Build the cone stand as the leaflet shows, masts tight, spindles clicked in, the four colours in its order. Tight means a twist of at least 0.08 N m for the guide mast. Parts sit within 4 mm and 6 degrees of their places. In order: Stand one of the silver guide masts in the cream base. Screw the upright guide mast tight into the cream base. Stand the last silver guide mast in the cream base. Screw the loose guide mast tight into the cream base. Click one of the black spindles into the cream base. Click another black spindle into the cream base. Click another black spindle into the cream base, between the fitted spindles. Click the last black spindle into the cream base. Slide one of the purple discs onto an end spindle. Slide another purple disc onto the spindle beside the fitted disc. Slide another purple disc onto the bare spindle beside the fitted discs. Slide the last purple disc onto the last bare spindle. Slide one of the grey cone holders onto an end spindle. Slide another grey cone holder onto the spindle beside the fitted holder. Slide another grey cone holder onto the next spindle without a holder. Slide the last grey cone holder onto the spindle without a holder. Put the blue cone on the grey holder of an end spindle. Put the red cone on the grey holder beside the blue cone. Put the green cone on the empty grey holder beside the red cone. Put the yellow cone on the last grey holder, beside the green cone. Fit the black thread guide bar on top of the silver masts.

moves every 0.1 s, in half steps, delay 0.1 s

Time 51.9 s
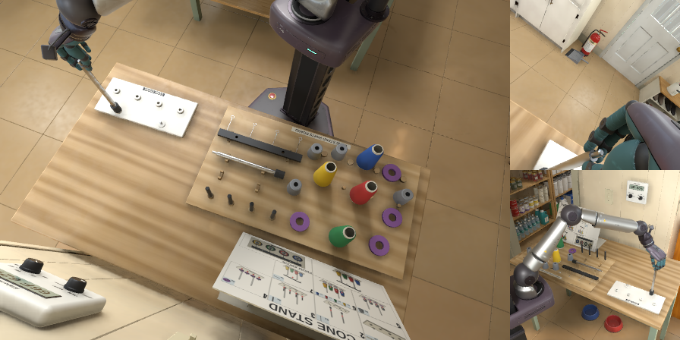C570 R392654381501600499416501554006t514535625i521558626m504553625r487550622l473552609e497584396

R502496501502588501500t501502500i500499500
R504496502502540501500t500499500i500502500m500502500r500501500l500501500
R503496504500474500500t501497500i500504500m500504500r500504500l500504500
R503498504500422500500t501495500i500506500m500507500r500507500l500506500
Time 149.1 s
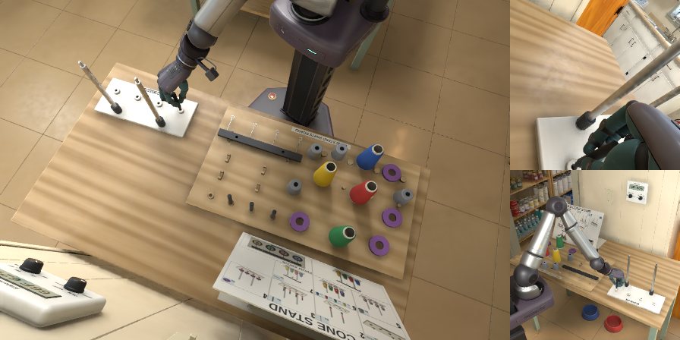C570 R444694380493600497415493448002t516538624i521555626m503555625r488549622l472551609e518572393

R501514503
R501514503500500500500e497518480
R501514503
R501514503
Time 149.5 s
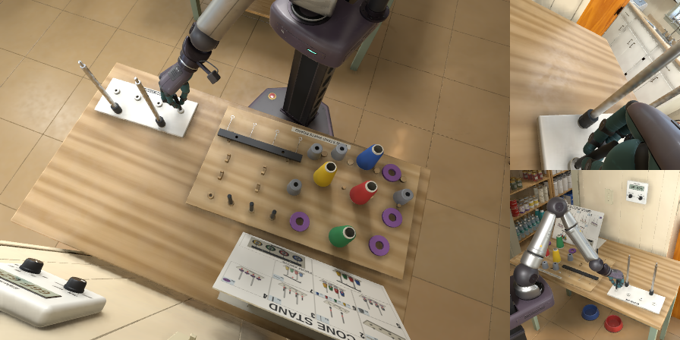C570 R444696380492600497415492448002t516538624i521555626m503555625r488549622l472551609e518574390

R501514503
R501516503
R500512500i499489496m501493496
hold
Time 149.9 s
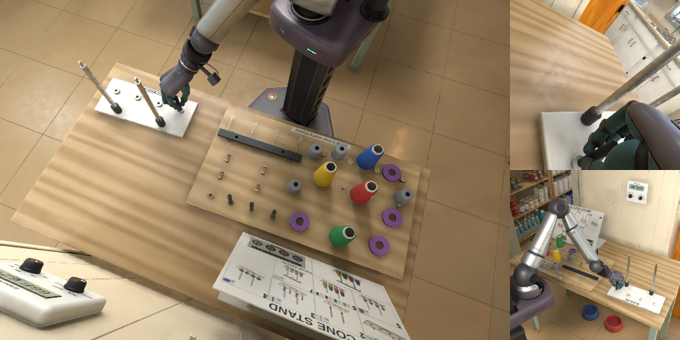C570 R444699381492600497415492448002t515538624i521555625m503555625r488549622l472551609e518577388

R502506501
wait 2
R502502501t500507497i499495498m500496498
R502498501t500499500i500499500m500499500
R501486503t500498500i500502500m500502500r500502500l500502500
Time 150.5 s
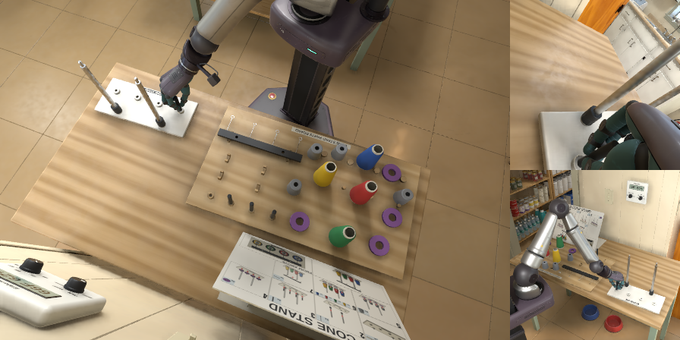C570 R444699381492600497415492448004t515537624i521555626m503555625r488549622l472551609e518577388

R501468503t500496500i500504500m500504500r500505500l500505500
R502440501t500490500i500513500m500510500r500518501l499514500
R505414496t500489500i500513499m501512499r500515500l500517500
R517400477t500493500i500508500m501509500r500509499l500512500
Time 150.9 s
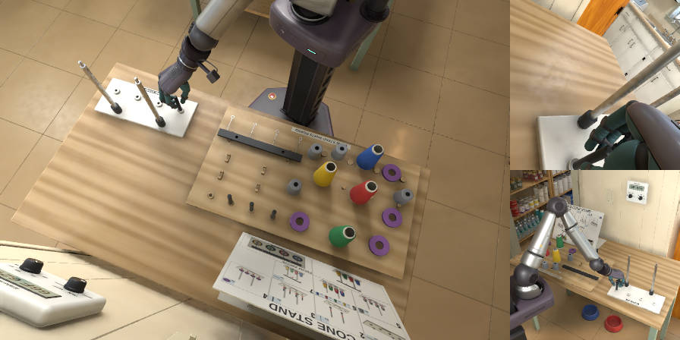C570 R444692380493600497415492448023t515528624i521566626m504565625r488564622l472564609e520570394

R529398454m500503500r500505500l501507500
R546410422
R558428399500496500500
R567452382500490500500
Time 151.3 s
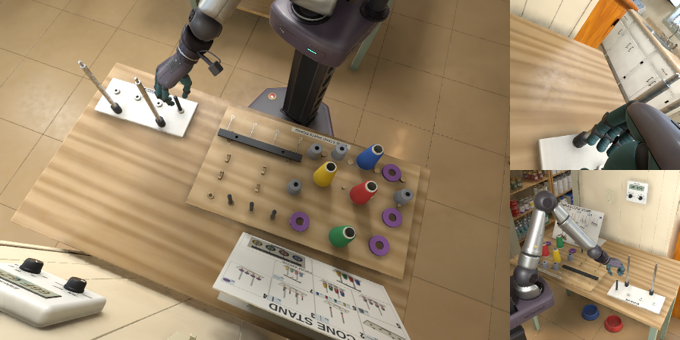C570 R450677370493600497415492448028t515525624i521568626m504568625r488568622l473571609e528559407

R572470373500482500500
R575486370500476500500
R576494368499470497500
R576502368499466497500
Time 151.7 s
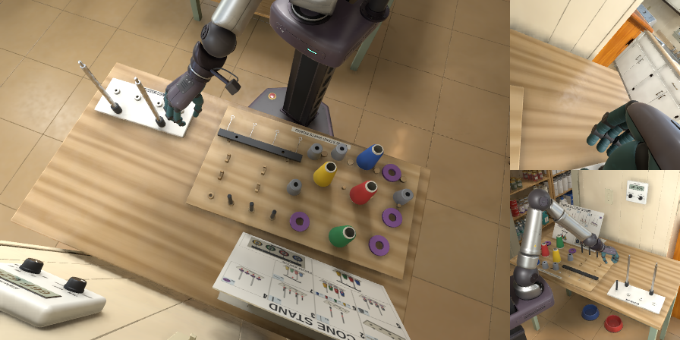C570 R462674349493600496421492439028t515525624i521568626m504568625r488568622l473571609e532559407

R575506370499464497500
R575510370498462499500e464522479
R575510370498462499500e455528474
R575514370498464499500e452534468
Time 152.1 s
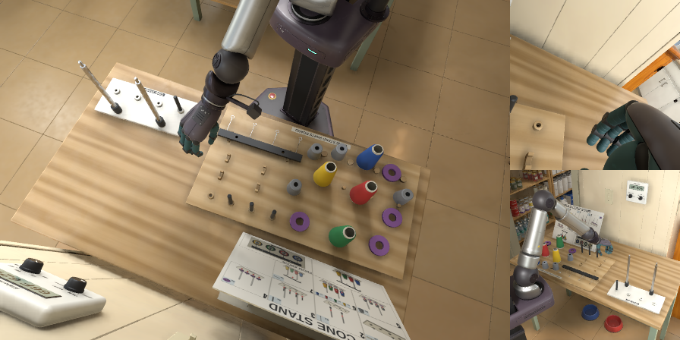C570 R474675328495600495435493424028t515525624i521568626m504568625r488568622l473571609e526562404

R572518373499468497500e456540459
R566524383499472497500e466544448
R558530399499478497500e477546445
R542534429498484499500e490540450
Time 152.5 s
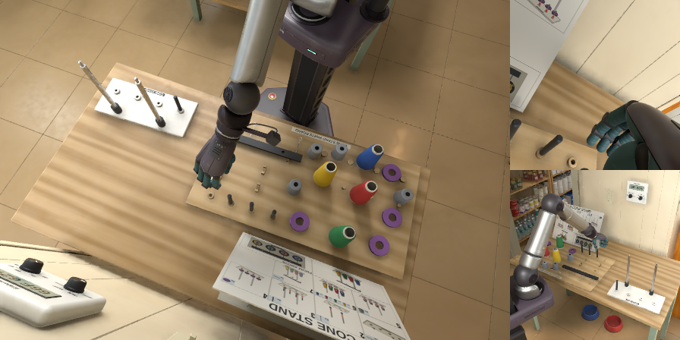C570 R485679309497600495448494414028t515525624i521568626m504568625r488568622l473571609e520568397

R526534459
R512524481
hold
hold
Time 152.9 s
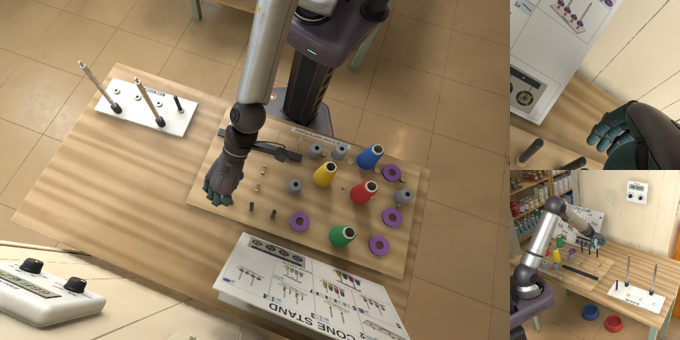C570 R488684303497600494452494413028t515525624i521568626m504568625r488568622l473571609e521572392

hold
hold
R500508504
R499520506
R499538506
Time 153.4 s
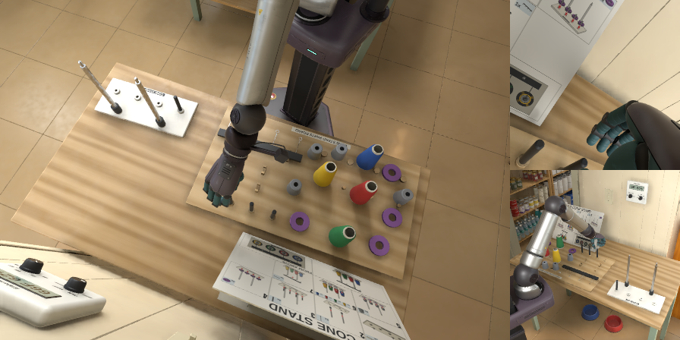C570 R488684303497600494452493413028t515525624i521568626m504568625r488568622l473571609e522572391

R497554505
R498564504
R499566502t500504500i500494499m500496500r500494500l500495500
R499554502
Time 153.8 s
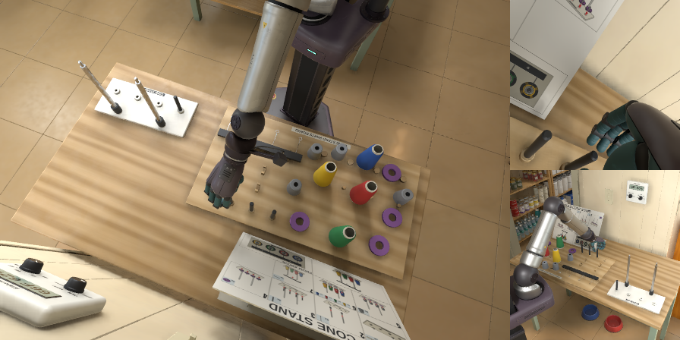C570 R488693304497600494452494413028t515526624i521568626m504568625r488568622l473571609e527578383

R501542503t500504500i500494500m500496500r500494500l500495500
R498524504t500503500i500496500m500496500r500494500l500495500
Rt500503500i500496500m500496500r500494500l500495500
Rt500503500i500495500m500495500r500494499l500495500
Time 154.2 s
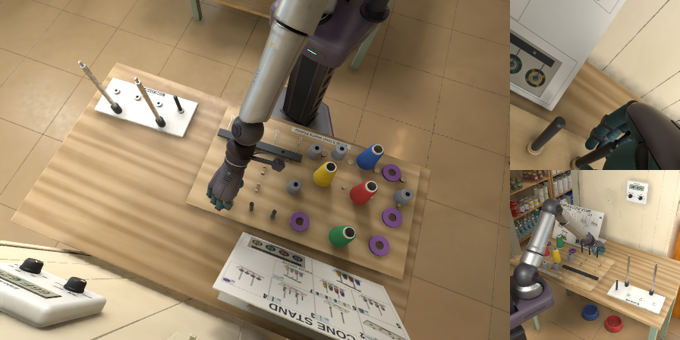C570 R488700303497600494452494413017t515530624i521561625m504562625r488560622l473563609e531582378

Rt500504500i500496500m500495500r500494499l500495500
Rt500504500i500495500m500495500r500494500l500495500
R501498503t500504500i500495500m500495500l500495500
Rt500502500m500495500l500495500
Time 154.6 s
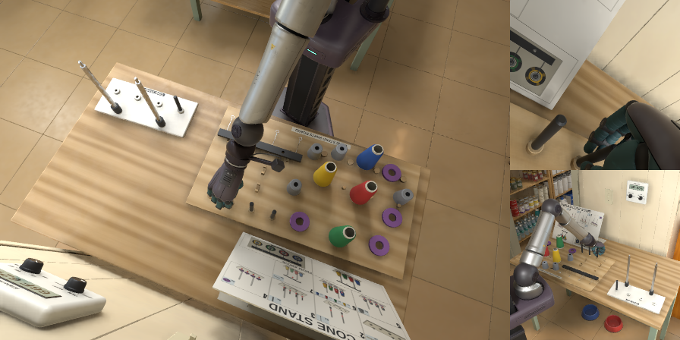C570 R488700303497600494452494413007t515534624i521556626m504556625r488552622l472557609e532582378

Rt500499500i500500499m500495500
Rt500505499i500497499m500500499r500498500l500496500
Rt501513496i499494498m501500499
Rt501515496i499493498m501500499
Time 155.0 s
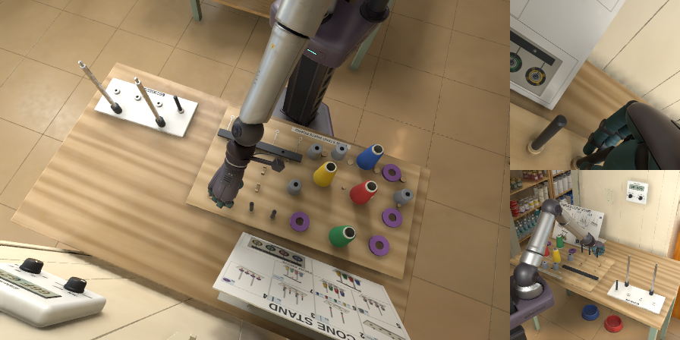C570 R488700303497600494452494413005t515534625i521555626m504554625r488550622l472552609e532582378

Rt501512496m501497498
R501490503i500491497m500495498r500499500l500499500
R501478503m500494498
R501460503t501511496
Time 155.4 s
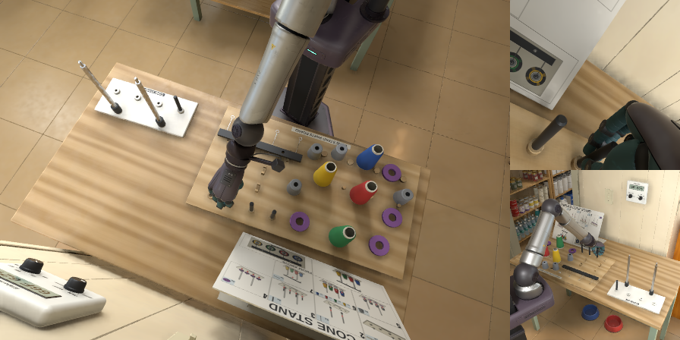C570 R488699303497600494452494413003t515537624i522554626m504555625r488549622l472550609e531581379

R499444506t501512496
R493420517t501513496
R486404535
R474398566t502513496m500495497
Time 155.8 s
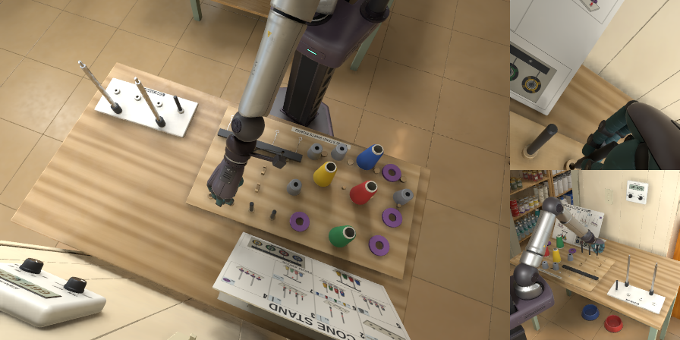C570 R487691304497600494452494413003t515537624i522553626m504555626r488548622l472550609e524574388

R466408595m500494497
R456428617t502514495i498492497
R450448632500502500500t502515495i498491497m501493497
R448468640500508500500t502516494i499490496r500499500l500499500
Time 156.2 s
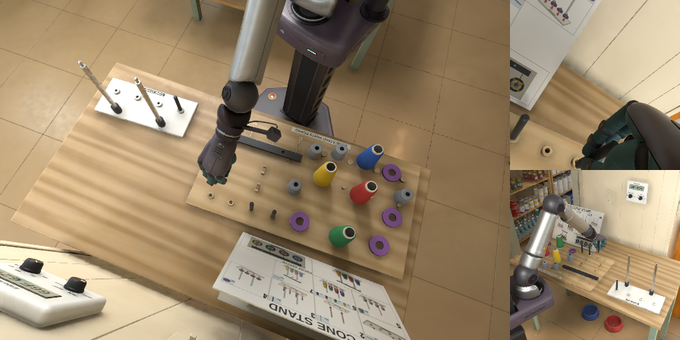C570 R482677318497600494452493413002t516538624i521553626m503555625r488548622l472550609e517563407

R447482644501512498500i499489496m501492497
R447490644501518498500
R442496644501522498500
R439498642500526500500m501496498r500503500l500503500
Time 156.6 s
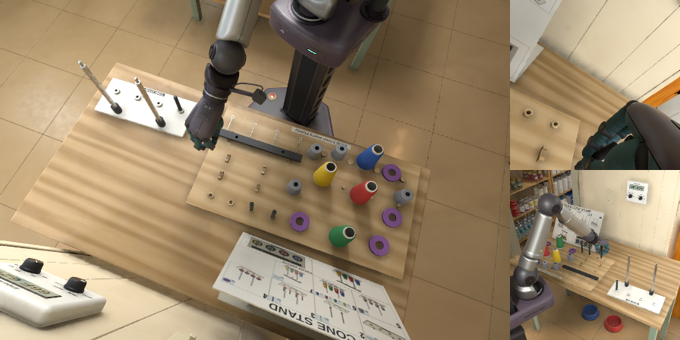C570 R473673341497600494446493416000t516543622i521550625m504549624r488547622l472549609e518558421

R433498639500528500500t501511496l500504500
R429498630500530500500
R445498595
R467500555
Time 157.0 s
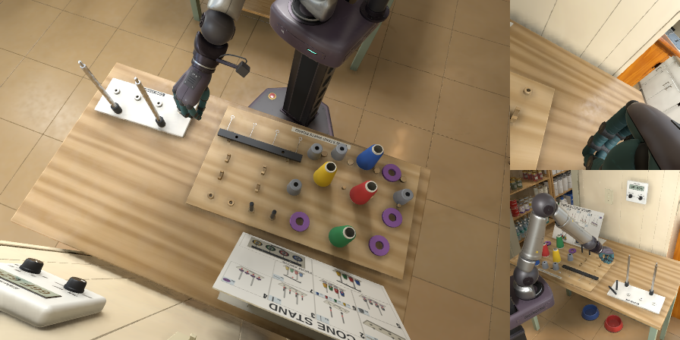C570 R462673362496600494434493426000t515543622i521551625m504549624r488550622l473553609e519555428

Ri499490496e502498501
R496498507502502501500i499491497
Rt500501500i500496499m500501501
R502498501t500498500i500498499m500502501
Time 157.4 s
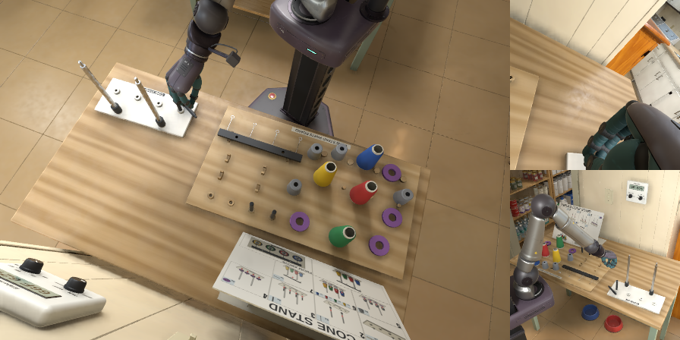C570 R459673366496600495431493428000t515543622i521552626m504549624r488550622l473553609e519555428

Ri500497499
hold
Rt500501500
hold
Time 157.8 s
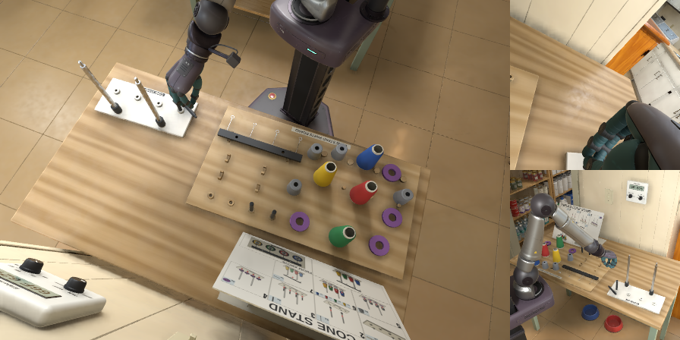C570 R459673366496600495431494428000t515540623i521551626m504551625r488550622l473553609e519555428

hold
hold
Rt501503500i500497499
hold
hold
Rm500499500
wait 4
Rt500501500i499500500
Rt500490502i500514503m500495494r500498497l500499500
Rt500473503i499532503m501487475r502487482l505491493
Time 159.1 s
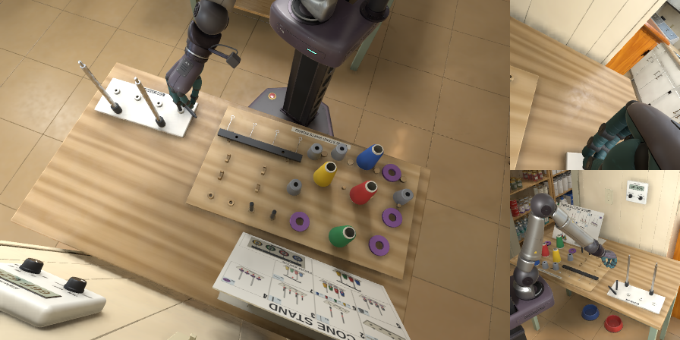C570 R459673366496600495431494428000t515539624i521554627m504549623r488550621l472553609e519555428

Rt500460501i496542500m502491459r503484461l510482475
Rt501463498i495536496m501499462r502493454l507486459
Rt500475497i495524495r500504466l501497461
Rt500487498r499506485
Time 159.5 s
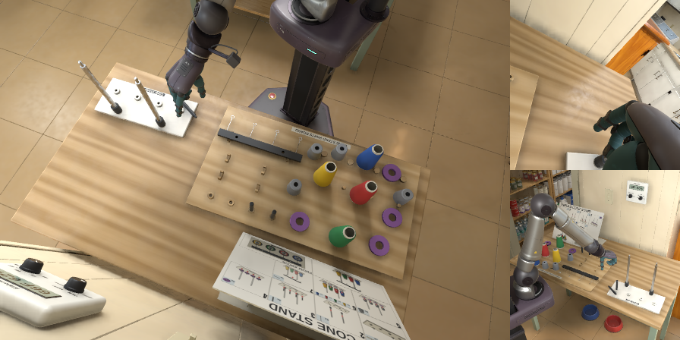C570 R459673366496600495431494428061t515496625i516600625m506541578r491537571l480536568e519555428

Rt500492498i499505498m500502497l499503492
Rm500502497l499501498
Rt500512500i500489501r500500499
R499498506t500515500i500488501l500500499
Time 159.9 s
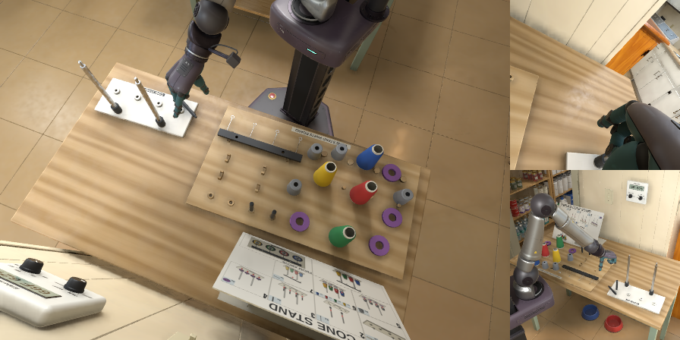C570 R459673366496600495431494428066t515492624i515600625m506544574r490540567l478539560e519555428

R497498510t500514497i500489499
R493496514498500499500t500510492i500490490
R491496518497500496500t500512484i500488483
R488496523i501490484
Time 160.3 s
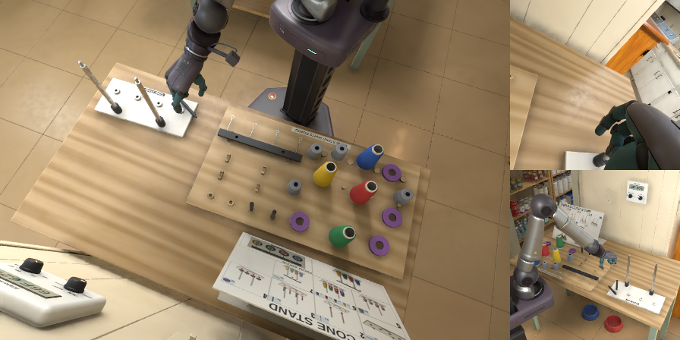C570 R458673367496600495431494428037t516511616i515582616m506544574r490540566l478539560e518555431

R486498527497502496500t501511491i502491492
R482498529496502495500t501510497i501490498
R480500534495502493500t501510499i501489500
R475500539493502492500t500501499i500499499
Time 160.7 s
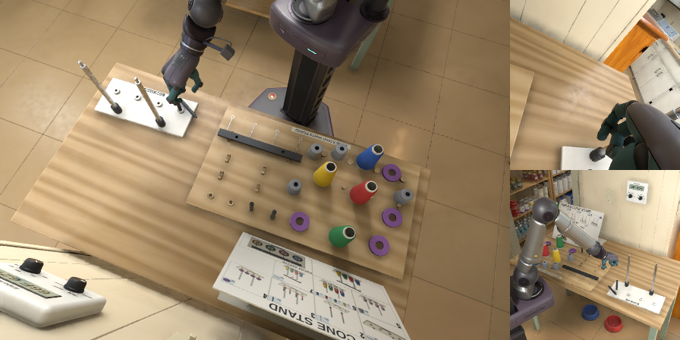C570 R456673371499600493430495429018t517524607i517569608m506544574r490540566l478539560e511556441

R471500546492504489500t500502498i500498498m500500498r500501499l500500499
R470504548490504488500t501504500i501497500m500499500r500501500l501500500
R470510548490504488500t500498500i501496500
R470516548489504487500t500502499i501492498m500500498r500500498l500501498
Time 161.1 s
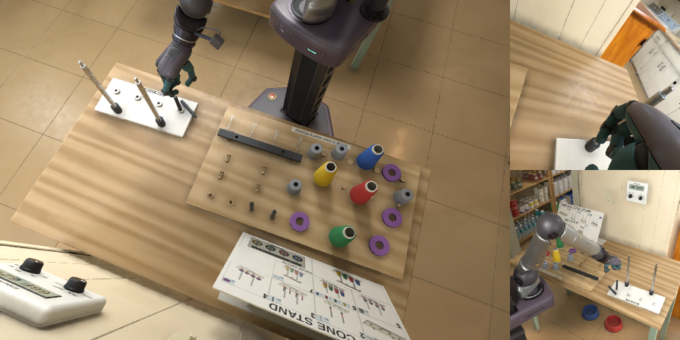C570 R451674378505599489428496430014t517526606i518566607m506543574r490540566l479539559e500564460

R472522544489504487500t500501500i499500500m500501501r500500501l500500501
R476530541489504487500t500504499i500498499m500501500r500500499l500500499
R480536534489504487500t501502501i500502502m500500502r500500501l500500501
R482544529490504488500t500502500i500498500m501500500
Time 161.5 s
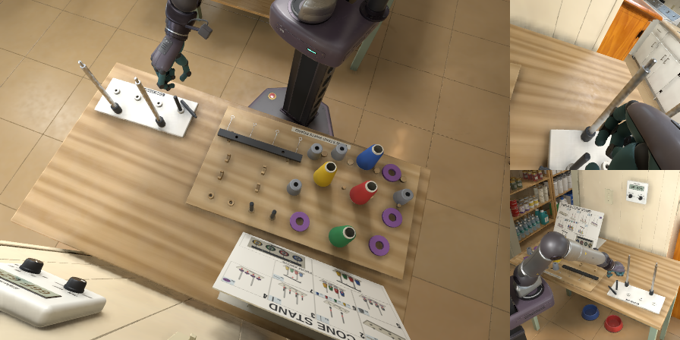C570 R447677384511598484427497432011t517528606i518564606m506544573r490540565l479539559e494572472

R485548524490504488500t500500501i499501501m500500501r500500501
R490550519492504489500i500501500
R493546514492504489500
R494542511
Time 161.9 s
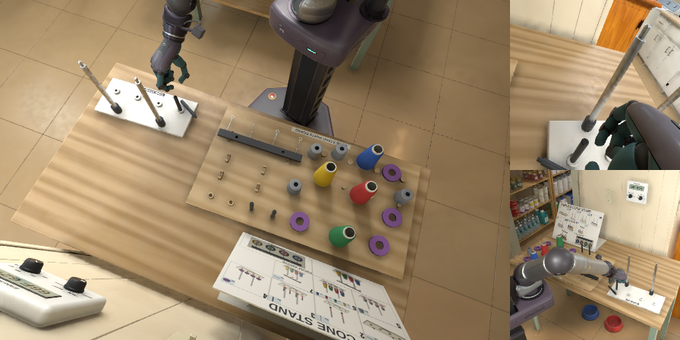C570 R445686388517596478425499434011t517529607i518565607m506544574r490540566l478539559e487584482

R496538507495502493500
R500534504e480534512
R501530503497502496500e484528509
R501524503497502496500e488518501
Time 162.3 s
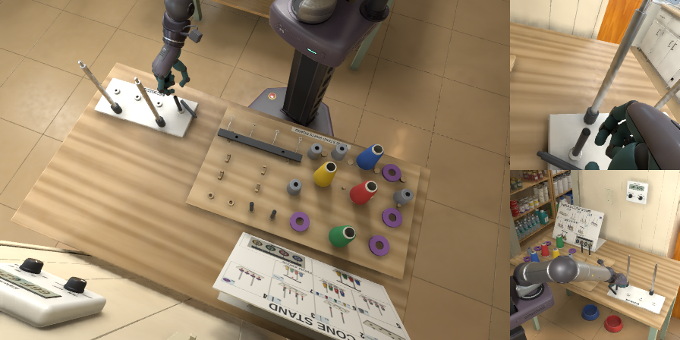C570 R444692389520595476424500434011t517529607i518565607m506544574r490540566l478539559e484590484

R502518501e491510495
R502514501e493506496
R502510501
hold
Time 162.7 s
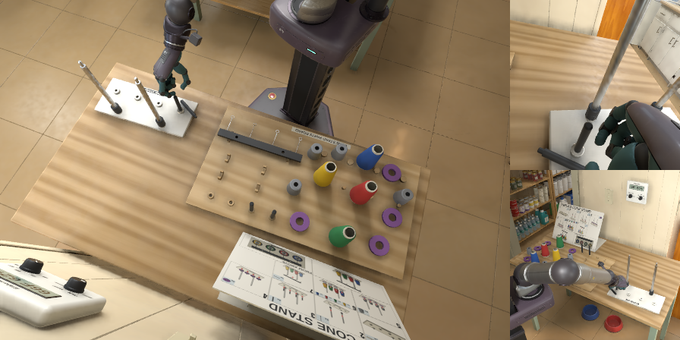C570 R444695389522594475424500435011t517529607i518565607m506544574r490540566l478539559e482591483

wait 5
R503498499
hold
hold
hold
R503506499
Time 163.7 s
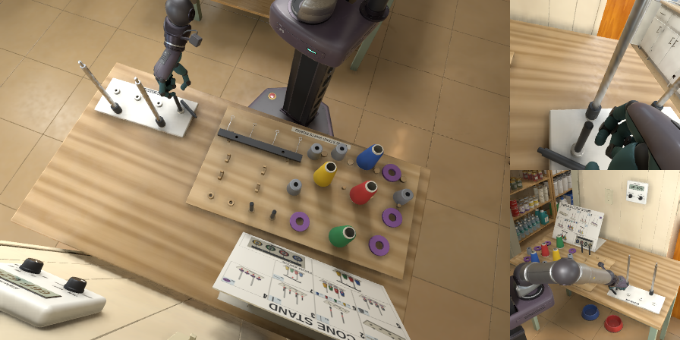C570 R444695388521594475424500435011t517529607i518565607m506544574r490540566l478539559e482591483

R502516501
R502532501
R502544501
R502554501
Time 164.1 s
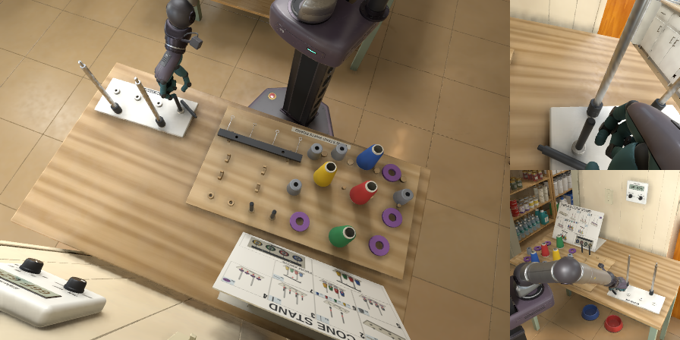C570 R444699388522594475424500435011t517529607i518565607m506544574r490540566l478539559e480591480

R503556499
R502548501
R502536501
R501520503501500503500
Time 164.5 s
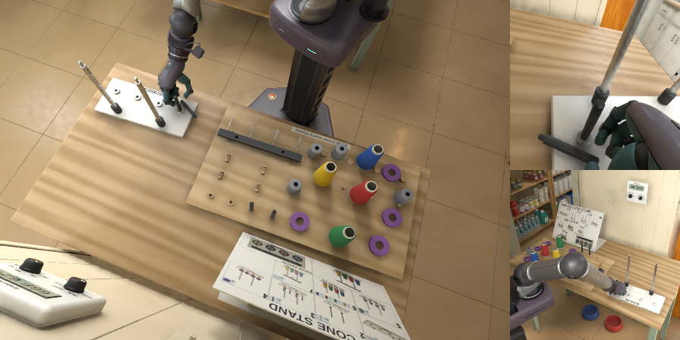C570 R444707388522594475424500435011t517529607i518565607m506544574r490540566l478539559e477591472

hold
R502502501
hold
hold
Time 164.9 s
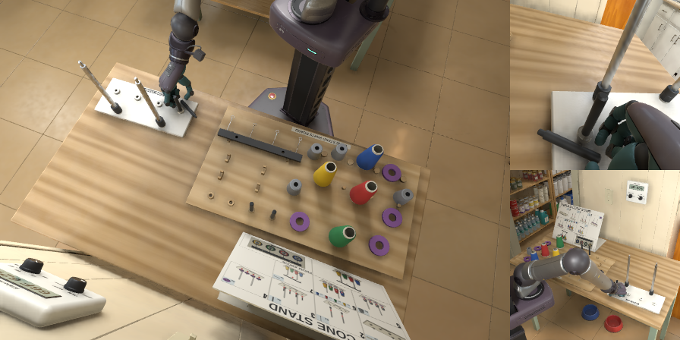C570 R444709388521595475424500435011t517529607i518565607m506544574r490540566l478539559e476590468

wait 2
R502500501
R502502501
R502504501
R502504501
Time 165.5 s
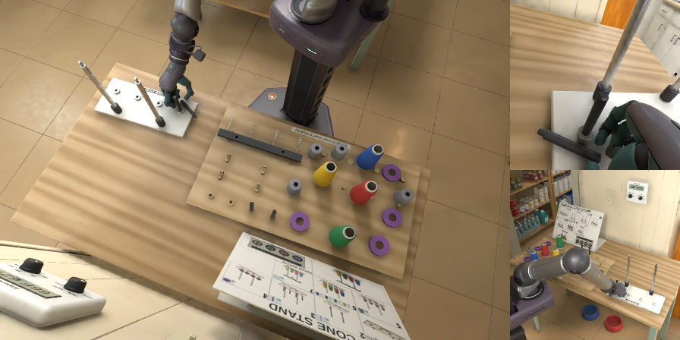C570 R444709388521595475424500435011t517529607i518565607m506544574r490540566l478539559e476590467

R502504501
hold
hold
hold
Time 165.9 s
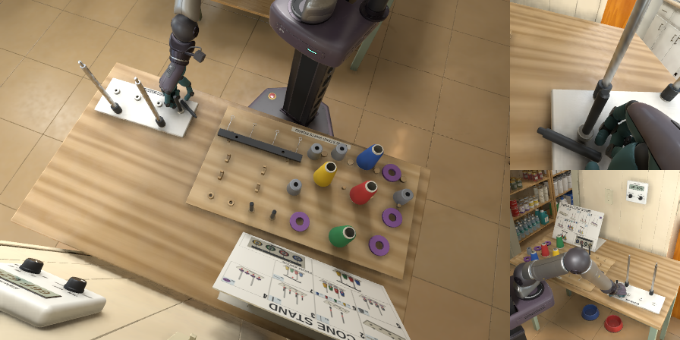C570 R444710388521595475424500435011t517529607i518565607m506544574r490540566l478539559e476590467

hold
R503504499
R503508499
R503510499
hold
R504506502
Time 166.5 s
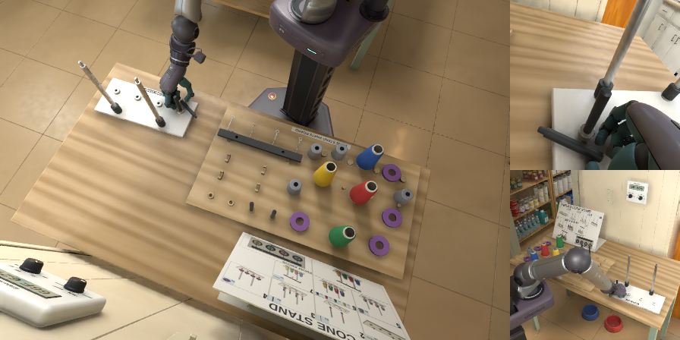C570 R444711388521595475424500435011t517529606i518565607m506544574r490540566l478539559e475590465

hold
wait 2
Rt500504501i500495501
hold
R502502501i500495500
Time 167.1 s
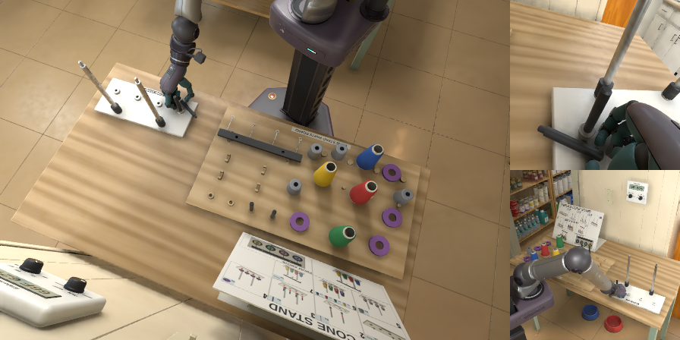C570 R444711388521595475424499435006t518532606i518562608m506544574r490540566l478539559e475590465

Rt499503500i500495500
Ri500495500
Ri500495500
Rt500499499i500499499
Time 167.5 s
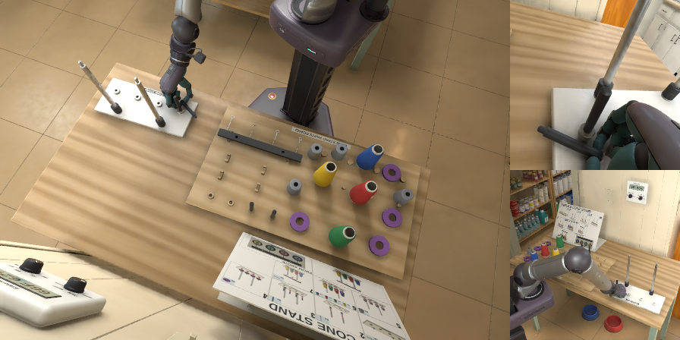C570 R444711388520595475424499435002t518534606i518557608m506544574r490540566l478539559e475590465

Rt500502499i500497498m500500498r500500498l501500499
Rt501505497i501495496m500500497r500500497l501500497
Rm500500497
Rt500506498i501494498m500500497r500500497l501500497
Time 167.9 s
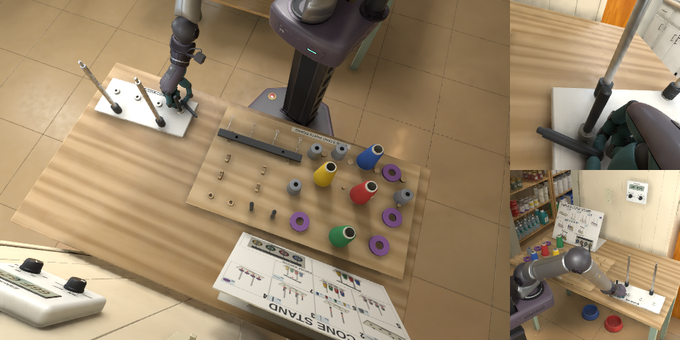C570 R444711388521595475424500435000t518535605i519556606m506544572r490540563l479539557e475590465

R503502499t500503499i501496499m500500497r500500497
Rt500504499m500500497l500500498
Rt500505498i501495498m500500497r500500497l500500498
Rm500500497l500500498
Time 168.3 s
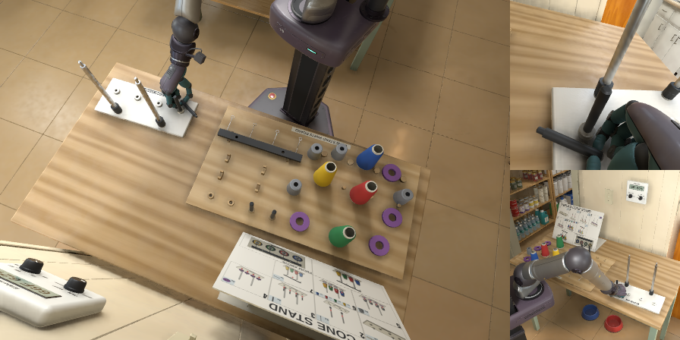C570 R444711388521595475424499435000t518535605i519556607m506544568r490540560l479540554e475590465

Rm500500497r500501497l500501498
Rm500500497l500501498
hold
Rm500501498r499501499l500501499
hold
